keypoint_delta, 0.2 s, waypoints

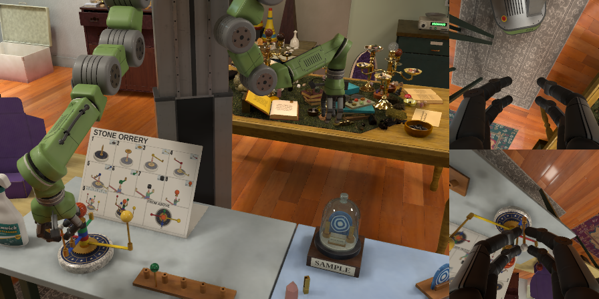R -394 682 885, -13 92 38, -94 1 -34, 3, tips 18 -10 145, 18 9 145, -18 12 146, -18 -13 146. L 383 652 1515, 0 100 0, -2 0 100, 40, tips 18 28 147, 18 -28 147, -18 -28 147, -18 28 146. Base. Camera 847, 0 46 89, 100 0 0

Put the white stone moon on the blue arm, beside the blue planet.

R500500500496501498504500501t500505498i500493497m500489495r500512495 L500500500500500496500500505i500499499m500499499r500500500 B500500500
